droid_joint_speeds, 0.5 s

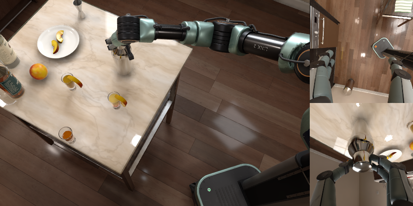R joints 20 53 81 20 -95 -20, 487 -679 217, 7 -52 -85, 99 13 -1, 37, tips 0 -27 145, 12 28 146, -12 26 146. L joints 40 116 134 -51 90 -91, 306 328 517, 24 -8 -97, -64 -76 -9, 126, tips 0 75 145, 12 -74 147, -12 -74 147. Torso joints 927. Camera 561 -21 1039, -14 -41 -90, -96 29 1

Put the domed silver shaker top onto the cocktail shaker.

[0.13, 0.02, -0.24, 0.19, 0.03, -0.14, 0.83, 0.000, 0.000, 0.000, 0.000, 0.000, 0.000, 0.000, 0.000, 0.000, 0.00, 0.00, 0.00, 0.00, 0.00, 0.00, 0.00, 0.000, 0.000, 0.000, 0.000, 0.000, 0.000, 0.000, 0.000, 0.000, 0.000]
